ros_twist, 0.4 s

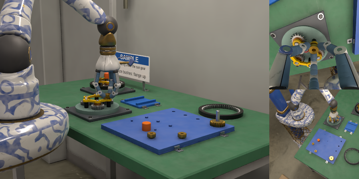R 468 111 897, 0 0 -100, -79 -61 0, 20, tips 0 -19 146, 15 9 146, -16 8 146. Base. Camera -350 -1003 1223, 63 74 -22, 76 -65 0

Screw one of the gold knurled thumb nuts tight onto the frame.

twist: {linear: {x: -0.001, y: 0.003, z: -0.002}, angular: {x: 0.00, y: 0.00, z: 0.33}}
gripper: {position: 0.007}
thumb: {thumb_x: 0.000, thumb_y: -0.039, thumb_z: 0.017}
index: {index_x: 0.046, index_y: 0.030, index_z: 0.025}
middle: {middle_x: -0.048, middle_y: 0.034, middle_z: 0.030}
cmd_vel: {linear: {x: 0.000, y: 0.000}, angular: {z: 0.000}}
